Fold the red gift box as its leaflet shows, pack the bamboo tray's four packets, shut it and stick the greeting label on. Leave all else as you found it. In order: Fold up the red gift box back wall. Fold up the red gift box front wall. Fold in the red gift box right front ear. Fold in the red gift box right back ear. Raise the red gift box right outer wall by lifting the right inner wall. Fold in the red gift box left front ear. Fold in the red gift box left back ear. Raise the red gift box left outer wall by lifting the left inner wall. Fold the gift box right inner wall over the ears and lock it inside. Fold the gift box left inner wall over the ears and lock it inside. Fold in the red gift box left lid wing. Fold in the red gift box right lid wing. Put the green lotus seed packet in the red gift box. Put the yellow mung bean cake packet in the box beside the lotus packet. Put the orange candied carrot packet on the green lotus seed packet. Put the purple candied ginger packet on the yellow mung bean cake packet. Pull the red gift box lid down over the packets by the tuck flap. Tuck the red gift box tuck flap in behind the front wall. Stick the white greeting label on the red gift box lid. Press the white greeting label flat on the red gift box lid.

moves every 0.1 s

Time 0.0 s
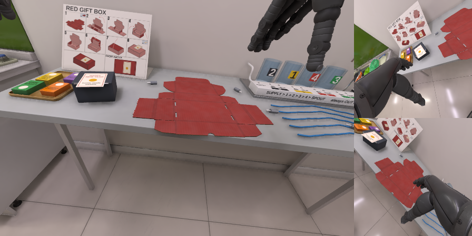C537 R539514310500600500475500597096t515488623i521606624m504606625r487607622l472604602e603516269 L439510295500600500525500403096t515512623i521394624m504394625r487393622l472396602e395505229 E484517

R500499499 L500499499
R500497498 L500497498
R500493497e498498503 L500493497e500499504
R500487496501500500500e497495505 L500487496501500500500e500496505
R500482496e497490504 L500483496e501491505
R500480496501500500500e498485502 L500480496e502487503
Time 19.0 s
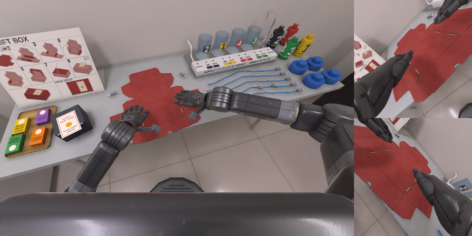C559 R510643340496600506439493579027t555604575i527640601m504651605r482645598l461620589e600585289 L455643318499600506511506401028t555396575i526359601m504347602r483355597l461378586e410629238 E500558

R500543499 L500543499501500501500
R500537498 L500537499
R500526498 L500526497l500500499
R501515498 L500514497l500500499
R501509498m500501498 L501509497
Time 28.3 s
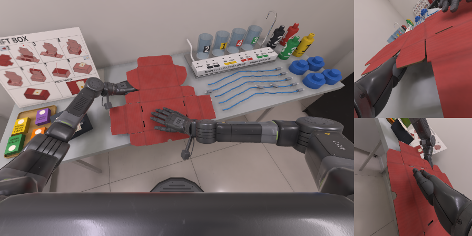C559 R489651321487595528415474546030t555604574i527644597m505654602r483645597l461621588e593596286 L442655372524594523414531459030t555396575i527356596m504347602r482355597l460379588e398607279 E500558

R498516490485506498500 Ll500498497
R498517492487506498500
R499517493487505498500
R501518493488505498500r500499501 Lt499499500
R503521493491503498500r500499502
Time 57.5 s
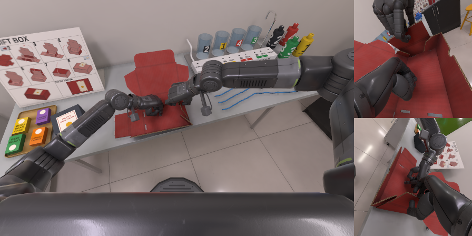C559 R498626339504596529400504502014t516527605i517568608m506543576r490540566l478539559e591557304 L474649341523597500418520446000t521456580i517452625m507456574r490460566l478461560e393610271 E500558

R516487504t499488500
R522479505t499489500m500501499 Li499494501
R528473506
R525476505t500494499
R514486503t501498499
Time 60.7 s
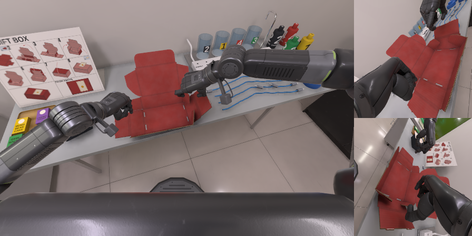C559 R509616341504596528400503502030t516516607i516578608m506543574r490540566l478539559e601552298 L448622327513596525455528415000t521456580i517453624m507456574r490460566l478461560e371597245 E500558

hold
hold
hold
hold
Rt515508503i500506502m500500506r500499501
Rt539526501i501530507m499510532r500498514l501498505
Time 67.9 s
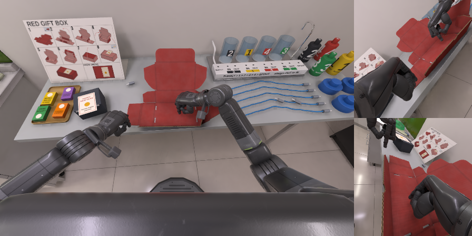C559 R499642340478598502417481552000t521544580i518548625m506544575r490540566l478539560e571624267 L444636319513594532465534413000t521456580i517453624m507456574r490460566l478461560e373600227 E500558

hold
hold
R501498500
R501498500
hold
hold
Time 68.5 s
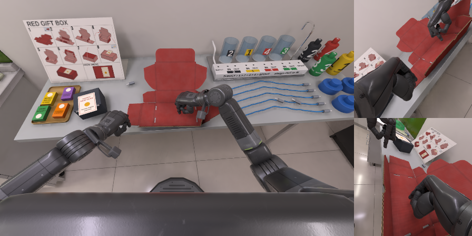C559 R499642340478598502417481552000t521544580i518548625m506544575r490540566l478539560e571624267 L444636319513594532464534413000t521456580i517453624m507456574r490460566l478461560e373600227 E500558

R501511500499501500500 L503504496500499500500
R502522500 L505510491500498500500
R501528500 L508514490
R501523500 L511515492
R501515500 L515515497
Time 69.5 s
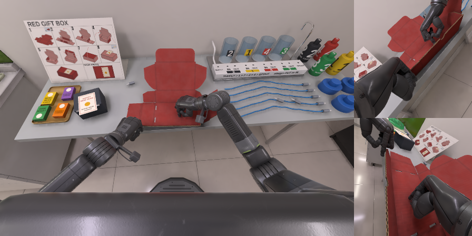C558 R499649341477597502417479552000t521544580i518545624m506544575r490540566l478539560e570625266 L454645320512594532466534413000t521456580i517453624m507456574r490460566l478461560e386615226 E500558

L496486528500506500500
L499487530500506500500
Ri498507502 L506488531500506500500
Ri498508503 L512490529500506500500i499498501
L518491524500506500500
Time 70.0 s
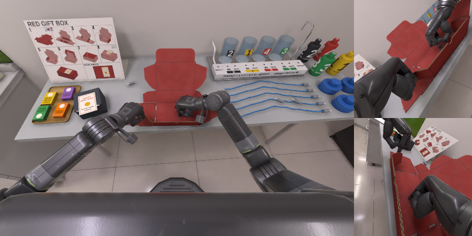C559 R499649341477597502417479552000t521544580i518545624m506544575r490540566l478539560e570625266 L457640333515594531457534417000t521456580i517453624m507456574r490460566l478461560e383612243 E500558

Ri499506502 L523492518500505500500i499497501
Ri498506502 L526492510500505500500
Ri498507502 L527493503500506500500
L526495496500506500500
Ri498508502 L525497492500505500500
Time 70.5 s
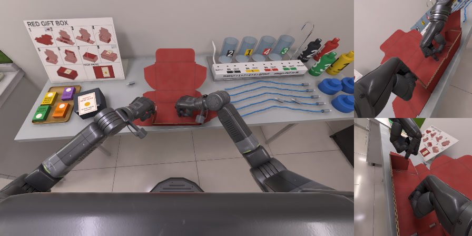C559 R499649340477597502417479552000t521544580i518546624m506544575r490540566l478539560e570625265 L469637335518594529449534421000t521456580i517451625m507456574r490460566l478461560e388615252 E500558

L522501489499505500500
L520503489500505500500
Ri498508503 L516506489500504500500
L512505491500503499500i500501500
Ri498509502 L498501502499500499500
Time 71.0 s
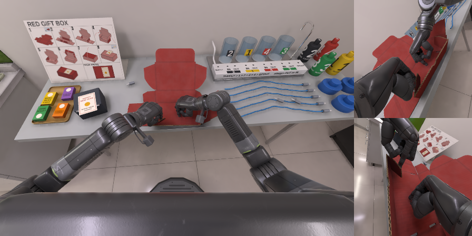C559 R499649341477597502417479552000t521544580i517547624m506544575r490540566l478539560e570625266 L476638329520594528444535425000t521456580i517452625m507456574r490460566l478461560e392618252 E500558

Ri498506502 L484496514499496500500
Ri498509503 L472495518500493500500
L468497513500492500500
Ri498507502 L464502502500492500500
Ri498508502 L463505497499492500500
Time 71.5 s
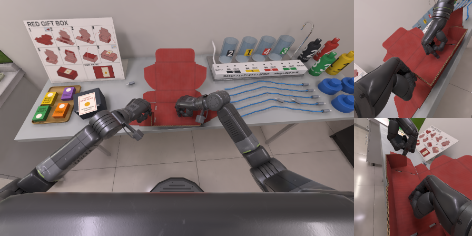C559 R499649340477597502417479552000t521544580i517546624m506544575r490540566l478539560e570625266 L462637333517594530453534418000t521456580i517452625m507456574r490460566l478461560e386614249 E500558

L466506508496492498500
L470505526492491496500
Ri498508503 L474504539490491495500
Ri498509503 L478504542489492494500
Ri498508503 L482505543490493493500
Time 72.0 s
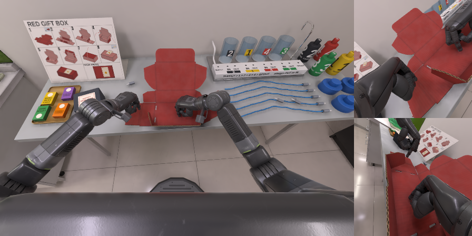C559 R499649341477597502417479552000t521544580i517546624m506544575r490540566l478539560e570625266 L449640346521596519468525409000t521456580i517452625m507456574r490460566l478461560e382609253 E500558

L486506544492494493500
Ri498507502 L491507545493495493500
Ri498508502 L494507546494495493500
L501508542496496492500
L509510536497497492500
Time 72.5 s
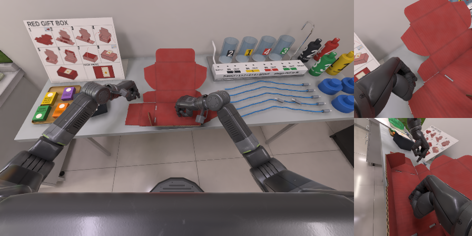C559 R499649340477597502417479552000t521544580i518546623m506544575r490540566l478539560e570625265 L446643366532594511478519404000t521456580i517452625m507456574r490460566l478461560e389609267 E500558

Ri498509503 L521512524499499494500
L529512512
Ri498510503 L521503496501499502500
Ri498509502 L507491484501498504500
Ri498508502 L499484476501498505500i500501500
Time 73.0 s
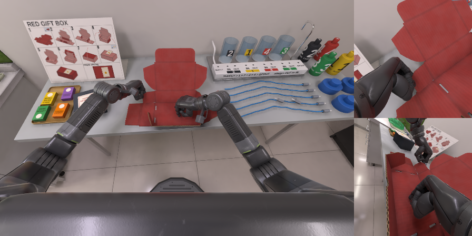C559 R499649340477597502417479552000t521544580i517547623m506544575r490540566l478539560e570625265 L454644366533594512480519404000t521456580i517451625m507456574r490460566l478461560e395612271 E500558

Ri498506502 L502484474501498505500
Ri499505502 L509486475501498505500
Ri499503502 L514488476500498505500
L520489481500498505500
Ri499502501 L523490487500498505500e510505504
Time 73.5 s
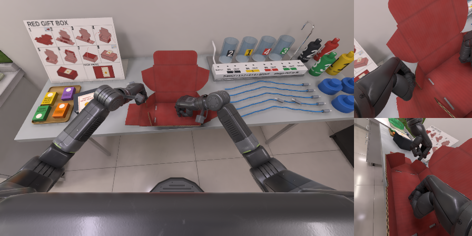C559 R499649340477597502417479552000t521544580i518545624m506544575r490540566l478539560e570625265 L459638355525596514482519404000t521456580i517453624m507456574r490460566l478461560e394614265 E500558

Ri499500500 L527491495501498505500
Ri500501500 L528492502501498505500
Ri499500500 L528496507500498505500i500499500
Ri499500500 L526499511500499505500
Ri500499500 L524502513501499504500
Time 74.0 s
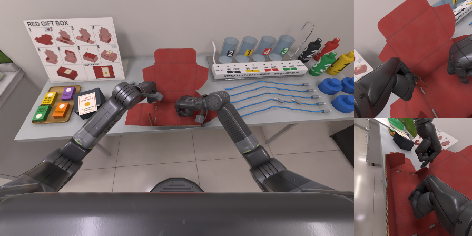C559 R499649340477597502417479552000t521544580i518545623m506544575r490540566l478539560e570625265 L471636357516597516483519403000t521456580i518455624m507456574r490460566l478461560e404617272 E500558

L521505514501499504500
Ri500501500 L517507513501498504500
Ri499502500 L512507511500498503500
Ri500501500 L498501500500500500500
Ri499502500 L483494489499502496500i499496501
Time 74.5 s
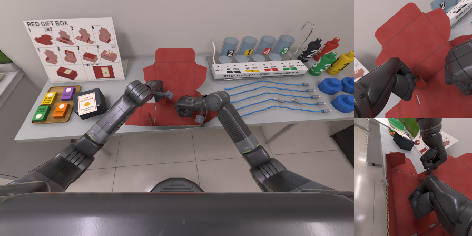C559 R498649340477597502417479552000t521543580i518544623m506544575r490540566l478539560e570625265 L475638360513598517484519403000t521456580i518455624m507456574r490460566l478461560e412618276 E500558

Ri499502500 L470492485499503494500
Ri499503500 L465496490499503493500
Ri499503501 L464502500499503493500i500498501
Ri499504501 L463504505499504494500
L461497497500511500500
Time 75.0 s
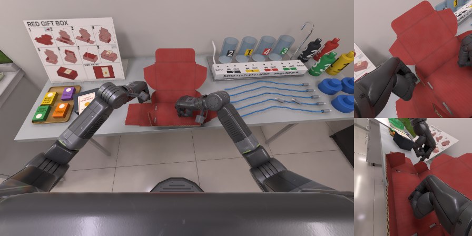C559 R499649340477597502417479552000t521543580i518545623m506544575r490540566l478539560e570625265 L459637357524596514480519404000t521456580i518453624m507456574r490460566l478461560e396614268 E500558

Ri499505501 L459489486501519506500
L460487481503525509500
Ri499506502 L463494482504528510500
L466501486504529510500
Ri499507502 L470505490504527509500
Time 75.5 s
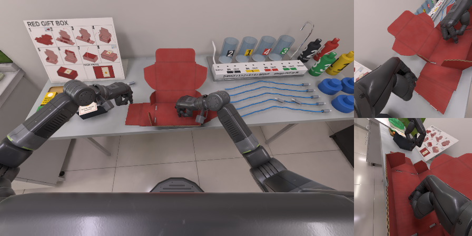C559 R499649341477597502417479552000t521543580i518545623m506544575r490540566l478539560e570625265 L440634349514598512439518423000t521456580i518453624m507456574r490460566l478461560e376597262 E500558

Ri498507502 L481503495503518505500
hold
Ri498508502
L502501502499500501500
hold
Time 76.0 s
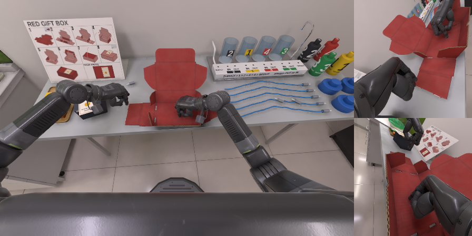C559 R499649340477597502417479552000t521543580i518545624m506544575r490540566l478539560e570625265 L436635348512598512430517431000t521456580i518453624m507456574r490460566l478461560e373593260 E500558

hold
L501500501
Lt500499502i499497501
Lt500500515i498482504
Lt497517537i497462504
Lt495545542i498452500
Ri498508503 Lt495552528i500464497l501500500
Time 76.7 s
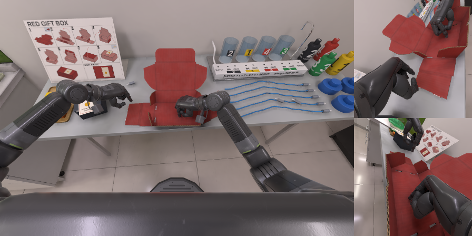C559 R499649340477597502417479552000t521543580i518545624m506544575r490540566l478539560e570625265 L436635348512599512430517431017t518469615i515419629m507456574r490460566l478461560e373593261 E500558

Li500475495
Ri498510503 Lt499520498
Lt500509498i500494498
Ri498508503
Ri498509503
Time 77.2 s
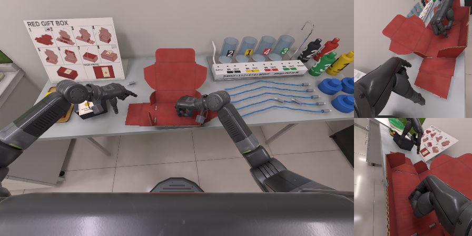C559 R499649340477597502417479552000t521544580i517546624m506544575r490540566l478539560e570625265 L436635348512599512430517431071t515512623i515395624m507456574r490460566l479461560e373593261 E500558

L500502500500500499500t500494501i500504501
L500504498501500499500t500488502i500510502
R502510500i498512503 L499507496502501499500t500488501i500515501
R502504500 L499507495502501498500t500489499i500515495
R502497500 L498508495501501498500t500491494i500512491
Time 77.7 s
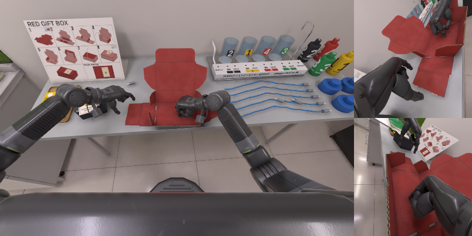C559 R499649340478597501417480552000t521544580i517547624m506544575r490540566l478539560e570625265 L436637346514598514430520431051t516499625i515410624m507456574r490460566l479461560e372593258 E500558

R501489501i498512503 L499508494501501498500t500489487i501511483
R497484507499499499500i498509502 L499507494502501498500t500489484i500504492
R491485518498498498500i500498499 L499506493t499495491i500503493
R485488526496497496500i501493498 L499506492502500499500t500497494
R482489531496496496500i501493498e487475545 L499507493502501498500t500496500i501505498m500500499r500500499l500500499
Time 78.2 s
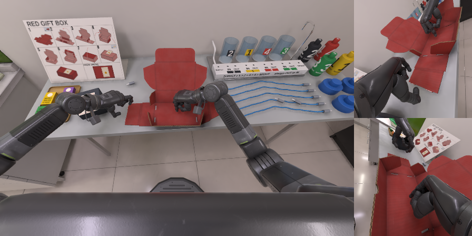C559 R496644345481598498415485551000t521544580i517550625m506544575r490540566l478539560e567622274 L435640343517597516430524433032t515486610i515421610m507456574r490460566l479461560e370593253 E500558

R482489532496496496500e492468547 L499508493502501498500t500499498i500501498m499500500r500500499l501500500
R484490532496497496500e488467543 L499507494502501498500t500496500i501505498l500500499
R488494529497498497500 L501509493502501498500t500491498i501508497m500500497r500500497l501499498
R494502524 L502512492503502497500t500498498i500501499m501500500r500500501l500499500
R499508518500499499500 L503515493t500503498i499496500m500500501l500500501
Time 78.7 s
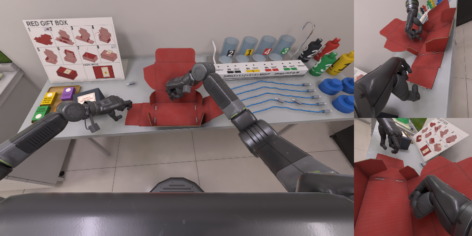C559 R490641360487599491412493548000t521544580i517547624m506544575r490540566l478539560e560608291 L435645339521596520429529435021t516478607i517428607m506456572r490460564l479461558e370593249 E500558

R501509513 L504513496i499494501r500500502
R501506508 L508509499t500504500
L512505499501500500500
L516500499
L518498499
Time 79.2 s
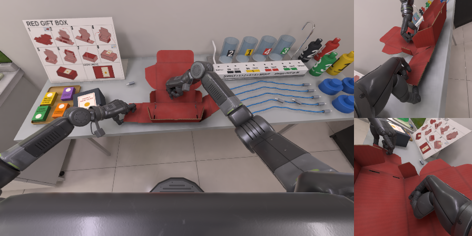C559 R490644364488599491412493547000t521544580i517547624m506544575r490540566l478539560e558607293 L439650338523595521429531436030t516484607i516423608m506456574r490460566l478461560e372597248 E500558

R501497497 L515498499500501500500
R501495494 L509499499499502500500
R503493485500501501500 L504499499499504501500
R507492473501502502500 L502499499499504501500
R513496464503502503500 L502498499499504501500
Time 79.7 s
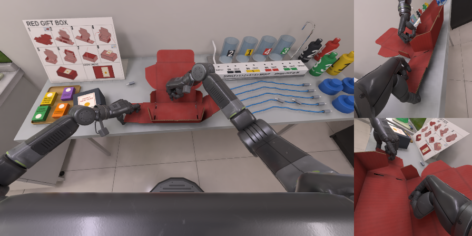C559 R490642358487599492413492548000t521544580i517547624m506544575r490540566l478539560e562610290 L443650338523596519427530439030t516484607i516423608m506456574r490460566l478461560e374598251 E500558

R517502463504503504500 L502498499499504501500
R519508465504503504500 L502498499500504501500
R519510467504504505500 L502499499500504501500
R516511472504503504500 L502499499499504501500
R512513480503502503500 L502499499499504501500
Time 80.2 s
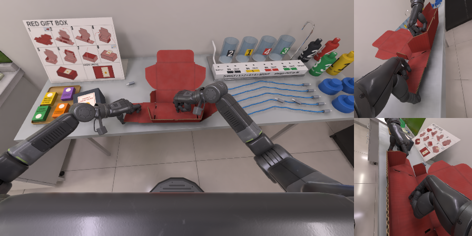C559 R498645343480598500416483552000t521544580i517547624m506544575r490540566l478539560e575620272 L443650338523596516422528444030t516484607i516423608m506456574r490460566l478461560e374598253 E500558

R508516488 L502499499499504501500
R504519494 L502499499499503501500
R502516498 L502499500499503501500
hold
R502513498
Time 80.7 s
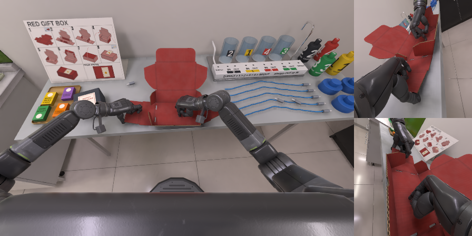C559 R499649341477597502417479552000t521544580i518545624m506544575r490540566l478539560e577622268 L443649338522597514419526448030t516484607i516423608m506456574r490460566l478461560e375599255 E500558

Lt501500500
hold
Ri499504501
hold
L500499501t500499500
Ri499507502 L500500502
hold
Ri499508503
Ri499506502
hold
Ri499506502 L501498501500500501500t500496499i500503500
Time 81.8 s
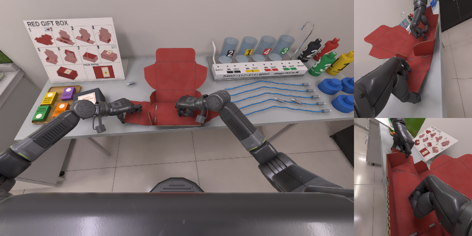C559 R499649341477597502417479552000t521544580i518546624m506544575r490540566l478539560e577622268 L443650339522597514419526448029t516484607i516423608m506456574r490460566l478461560e375599255 E500558

L506488501501503503500t501490499i501508500
Ri499507502 L512477501502506505500t501487499i501512500
L518470502504505506500t500496500i501512500
Ri499508502 L521471504506503506500t500501499i500500499
L523473505507504508500t500497498i500503497m500500498r500500498l501500498
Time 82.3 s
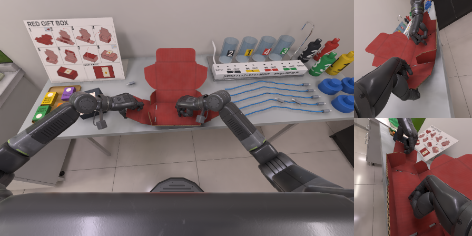C559 R499649341477597502417479552000t521544580i518546624m506544575r490540566l478539560e577622268 L448640339516597518414523454017t516478607i517434608m506456574r490460566l478461560e374597259 E500558

L525475504506507510500t501487496i502508494m500500497r500500497l501500497
L527476504505509511500t502481493i503515492r500500497
L528479504504509512500t502485495i502511495m500500497r500500497l501500497
L529483505503510511500t502482494i502512497m500500497r500500497
L530485506503511510500t502483494i501508500m500500497r500500497l501499498
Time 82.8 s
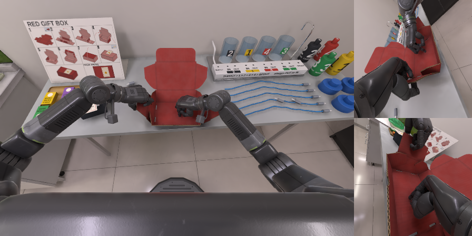C559 R499649341477597503417479552000t521544580i518547624m506544575r490540566l478539560e577622268 L460630340501597525406510468001t518468605i520447600m506456570r490459562l479461556e381597271 E500558

Ri498508502 L533488506501510509500t502483492i501507500m500500497r500499497l500500498
L536491506501508508500t499502500i498488507m500500503r500500503l500500502
Ri498508502 L539495505500505506500t498503500i497484508m500500503
L538498503499502504500i496485507m500501504r500501503
Ri498508502 L526500502i498496502m500501503r500500502l500500502
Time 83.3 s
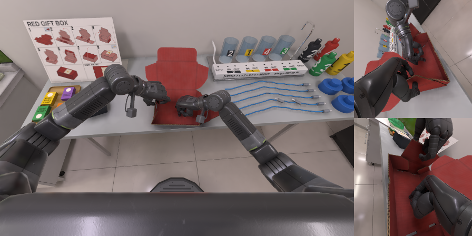C559 R499649341477597503417479552000t521544580i517548625m506544575r490540566l478539560e577622268 L476627341491596527402497479012t518472610i519437609m506454573r490459564l479461557e394599285 E500558

Ri498509502 L513500502t498496496i499502499m500502503r500500502l500500502
Lt499494495m500503502
Lt500493494l500500502
Ri498509502 Lt501492494m501502500r500501501l500500501
L499500502t501499495i499494499
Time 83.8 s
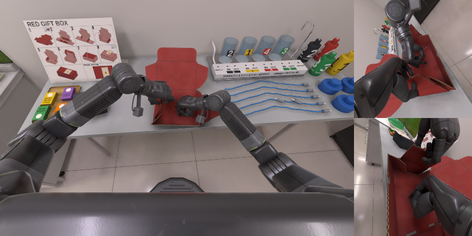C559 R499649341477597503417479552000t521544580i517549625m506544575r490540566l478539560e577622268 L479627342491596527402496479010t515472608i518438608m506456577r490459566l479461559e397599287 E500558

L495499502t501506495i499488499m501502499
Ri498510502 L489494501t499512499i498485500m500502498
Ri498510502 L483488500500500500500t498512500
Ri498510502 L477479500t499511501m499499499
L472473501t500509499
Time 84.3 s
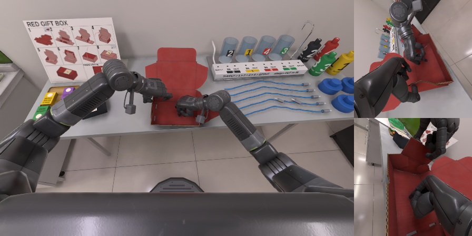C559 R499649341477597503417479552000t521544580i517549625m506544575r490540566l478539560e577622268 L473622342491596527402497479027t515482606i516423608m506458575r490460566l479461560e392596285 E500558

R500513498i498511502 L475476501
L485487501t501503499
Ri498511502 Lt501500500
Ri498511502 Lt501499500
Lt500499500
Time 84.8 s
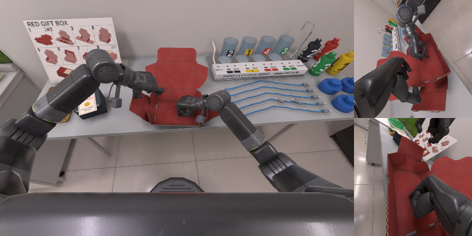C559 R499649341477597503417479552000t521544580i517550625m506544575r490540566l478539560e577622268 L466616342491596527402497479031t516485607i516422608m506457575r490460566l479461560e387592284 E500558

Ri498511502
hold
Ri498512502
Ri498512502 L499501501
Ri498512502
Ri498512502
Ri498512502
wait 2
Lt501501503i499497505
Lt502508512i498488514
